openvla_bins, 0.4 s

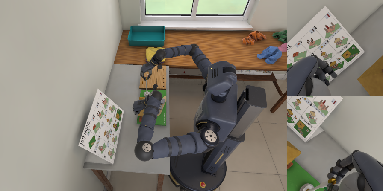R 22 -133 1382, 3 66 75, -100 9 -3, 6, tips 16 35 124, 25 57 126, 5 55 125, -10 43 56, -22 42 51. L -24 105 1187, 3 64 77, 98 14 -16, 27, tips 14 -17 124, 15 -76 126, 6 -43 74, -10 -40 66, -21 -40 59. Base. Camera 1187, -4 -64 -77

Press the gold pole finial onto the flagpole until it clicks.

128 126 126 128 128 128 22 128 128 128 128 129 128 128 129 128 128 128 128 128 128 128 128 128 128 128 128 128 73 128 128 128 128 128 128 128 128 128 128 128 128 128 128 128 128 128 128
